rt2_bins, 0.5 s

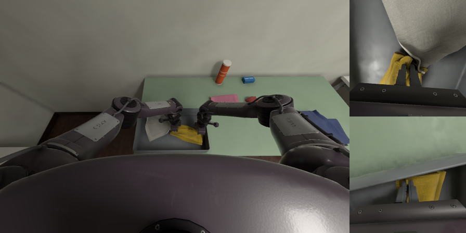R 422 -183 34, -8 -4 -100, -99 12 7, 4. L 444 3 34, -7 0 -100, 100 0 -7, 7. Base. Head 0 62. Camera 121 -1 852, 47 0 -88, 0 -100 0

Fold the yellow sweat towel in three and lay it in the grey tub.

0 128 128 145 128 128 128 241 127 129 145 128 126 128 242 128 128 128 128 128
